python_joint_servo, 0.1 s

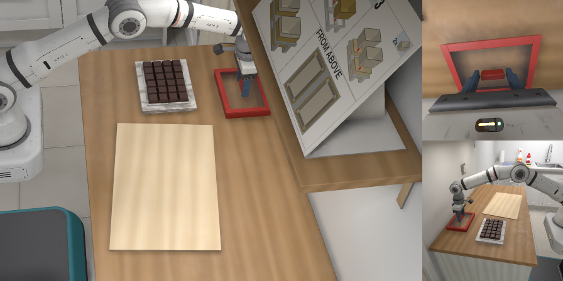R joints -8 58 53 0 68 8, 778 96 900, 2 0 -100, 0 100 0, 60. Torso joints 472. Base. Camera 294 -1388 2303, 18 66 -73, 98 -18 8
arm.servo_j([-0.134, 1.018, 0.917, -0.005, 1.188, 0.137])
arm.gripper.move(0.060)
torso.move(0.472)
base.move(0.000, 0.000, 0.000)

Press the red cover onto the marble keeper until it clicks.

arm.gripper.move(0.046)
